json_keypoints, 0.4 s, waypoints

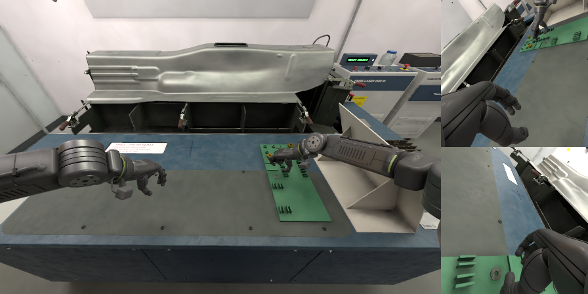R 613 -242 810, 0 0 -100, 65 76 0, 17, tips 14 19 91, 14 60 91, 6 37 62, -8 34 56, -18 33 50. L 426 186 937, 0 -1 -100, -87 50 0, 28, tips 13 -19 105, 20 -60 106, 5 -60 106, -8 -33 55, -18 -33 50. Base. Head 0 40. Camera 139 0 1329, 76 0 -65, 0 -100 0
{"right": {"points": [613.3, -241.8, 929.9, 601.3, -255.9, 809.9, 625.3, -227.5, 809.9], "thumb": [13.6, 18.7, 90.6], "index": [14.0, 60.0, 91.2], "middle": [5.5, 37.0, 62.0], "ring": [-8.3, 34.1, 55.6], "little": [-17.6, 33.2, 50.0]}, "left": {"points": [426.6, 186.9, 1056.6, 405.4, 198.0, 936.6, 447.0, 174.2, 936.6], "thumb": [12.6, -19.4, 104.5], "index": [20.2, -59.9, 105.8], "middle": [5.2, -60.1, 105.8], "ring": [-8.5, -33.5, 55.2], "little": [-18.1, -32.7, 49.5]}, "base": [0.0, 0.0, 0.000], "head": [0.001, 0.700]}

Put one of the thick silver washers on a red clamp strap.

{"right": {"points": [612.7, -242.6, 875.6, 600.7, -256.6, 755.6, 624.7, -228.2, 755.6], "thumb": [13.7, 18.6, 90.6], "index": [14.0, 60.2, 91.3], "middle": [5.6, 37.0, 61.9], "ring": [-8.3, 34.1, 54.8], "little": [-18.3, 33.2, 49.4]}, "left": {"points": [426.6, 186.9, 1056.6, 405.4, 198.0, 936.6, 446.9, 174.2, 936.6], "thumb": [12.6, -18.9, 104.5], "middle": [5.2, -60.0, 105.7], "ring": [-8.5, -33.5, 55.4], "little": [-17.9, -32.7, 49.6]}, "base": [-0.1, 0.0, 0.000], "head": [0.003, 0.699]}
